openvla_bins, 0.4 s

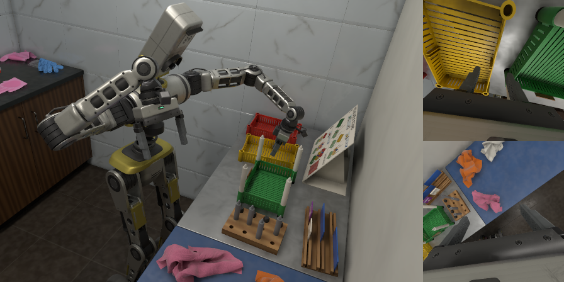R -120 16 902, 21 95 23, -72 31 -62, 110. L 291 41 1580, -33 76 56, -30 47 -83, 56. Base. Camera 936, 9 -85 -52

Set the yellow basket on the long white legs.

128 128 128 128 128 128 255 123 166 153 129 127 127 69 128 128 128
